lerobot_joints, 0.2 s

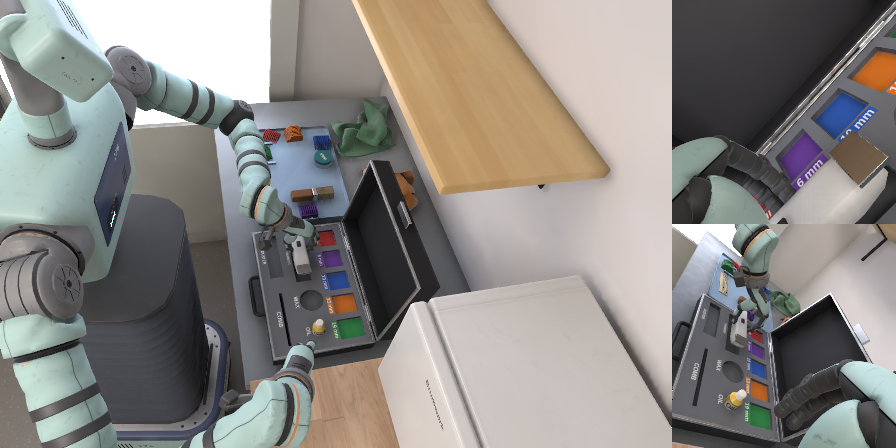R joints 25 55 6 110 129 -111 0, 420 -292 242, 3 10 -99, 35 93 11, 50, tips 13 8 105, 18 70 106, 3 71 105. L joints 47 33 -62 114 56 -119 127, 434 81 70, 0 -1 -100, -98 -21 1, 27, tips 13 -19 104, 18 -59 105, 4 -59 105. Torso joints 289. Base. Camera 381 -592 1061, 11 60 -79, 99 -3 12
{"right_j1.pos": 24.8, "right_j2.pos": 54.6, "right_j3.pos": 5.9, "right_j4.pos": 110.1, "right_j5.pos": 129.4, "right_j6.pos": -110.9, "right_j7.pos": -0.2, "right_grip.pos": 62, "right_thumb_x.pos": 12.9, "right_thumb_y.pos": 8.4, "right_thumb_z.pos": 104.5, "right_index_x.pos": 17.7, "right_index_y.pos": 70.4, "right_index_z.pos": 105.6, "right_middle_x.pos": 3.5, "right_middle_y.pos": 70.9, "right_middle_z.pos": 105.4, "left_j1.pos": 46.9, "left_j2.pos": 33.3, "left_j3.pos": -62.1, "left_j4.pos": 114.2, "left_j5.pos": 56.4, "left_j6.pos": -119.2, "left_j7.pos": 127.3, "left_grip.pos": 33, "left_thumb_x.pos": 12.6, "left_thumb_y.pos": -19.5, "left_thumb_z.pos": 104.1, "left_index_x.pos": 17.9, "left_index_y.pos": -58.5, "left_index_z.pos": 105.2, "left_middle_x.pos": 3.6, "left_middle_y.pos": -59.2, "left_middle_z.pos": 105.0, "t1.pos": 288.7, "forward.pos": 0.0, "left.pos": 0.0, "turn_left.pos": 0.0}

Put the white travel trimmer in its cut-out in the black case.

{"right_j1.pos": 24.7, "right_j2.pos": 54.6, "right_j3.pos": 5.9, "right_j4.pos": 110.0, "right_j5.pos": 129.4, "right_j6.pos": -110.9, "right_j7.pos": -0.3, "right_grip.pos": 61, "right_thumb_x.pos": 12.1, "right_thumb_y.pos": 8.5, "right_thumb_z.pos": 104.5, "right_index_x.pos": 17.7, "right_index_y.pos": 69.7, "right_index_z.pos": 105.6, "right_middle_x.pos": 3.5, "right_middle_y.pos": 70.8, "right_middle_z.pos": 105.3, "left_j1.pos": 46.8, "left_j2.pos": 33.5, "left_j3.pos": -62.2, "left_j4.pos": 114.1, "left_j5.pos": 56.1, "left_j6.pos": -118.7, "left_j7.pos": 127.0, "left_grip.pos": 15, "left_thumb_x.pos": 13.9, "left_thumb_y.pos": -38.0, "left_thumb_z.pos": 98.5, "left_index_x.pos": 17.3, "left_index_y.pos": -45.8, "left_index_z.pos": 101.9, "left_middle_x.pos": 3.7, "left_middle_y.pos": -52.4, "left_middle_z.pos": 102.9, "t1.pos": 288.8, "forward.pos": 0.2, "left.pos": 0.0, "turn_left.pos": 0.0}
